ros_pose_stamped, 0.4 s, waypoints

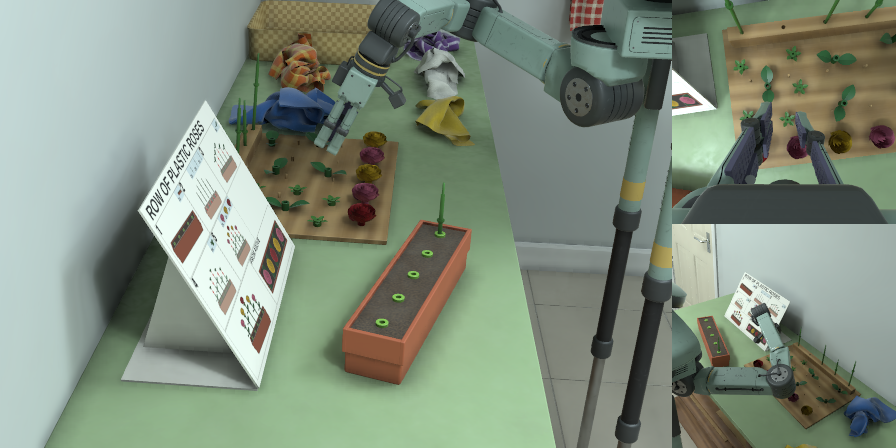R 705 34 150, 41 -6 -91, -16 -99 0, 30. Base. Camera 603 1711 806, 5 -89 -44, -100 -7 3
pose: {position: {x: 0.7049, y: 0.0338, z: 0.1497}, orientation: {x: 0.974, y: -0.080, z: 0.213, w: 0.015}}
gripper: {position: 0.0300}
base: {forward: 0.0000, left: 0.0000, turn_left: 0.000}

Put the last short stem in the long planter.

pose: {position: {x: 0.7914, y: -0.0816, z: 0.1351}, orientation: {x: 0.971, y: -0.107, z: 0.215, w: 0.021}}
base: {forward: -0.0001, left: 0.0000, turn_left: 0.000}
